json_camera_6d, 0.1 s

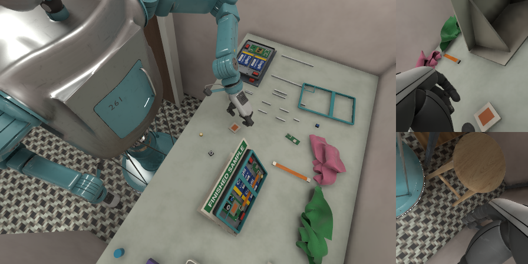R -390 278 797, -61 28 74, 73 57 38, 96, tips 15 -12 123, 21 106 124, 4 106 125. L 159 -48 748, 3 45 89, -71 -62 34, 25, tips 16 -19 107, 16 -75 107, 6 -43 74. Base. Camera 1544, -2 -44 -90
{"right": {"position": [-0.390, 0.278, 0.797], "rotation": [0.314, -0.774, 0.550, 0.728, 0.568, 0.383], "gripper": 0.096, "thumb": [0.015, -0.012, 0.123], "index": [0.021, 0.106, 0.124], "middle": [0.004, 0.106, 0.125]}, "left": {"position": [0.159, -0.048, 0.748], "rotation": [-0.705, 0.644, -0.298, -0.709, -0.620, 0.336], "gripper": 0.025, "thumb": [0.016, -0.019, 0.107], "index": [0.016, -0.075, 0.107], "middle": [0.006, -0.043, 0.074]}, "base": [0.000, 0.000, 0.000]}

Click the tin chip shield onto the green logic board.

{"right": {"position": [-0.390, 0.278, 0.797], "rotation": [0.314, -0.774, 0.550, 0.728, 0.568, 0.384], "gripper": 0.096, "thumb": [0.015, -0.012, 0.123], "index": [0.021, 0.106, 0.124], "middle": [0.004, 0.106, 0.125]}, "left": {"position": [0.156, -0.037, 0.761], "rotation": [-0.704, 0.644, -0.299, -0.710, -0.619, 0.335], "gripper": 0.025, "thumb": [0.016, -0.019, 0.107], "index": [0.016, -0.075, 0.107], "middle": [0.006, -0.044, 0.074]}, "base": [0.000, 0.000, 0.000]}
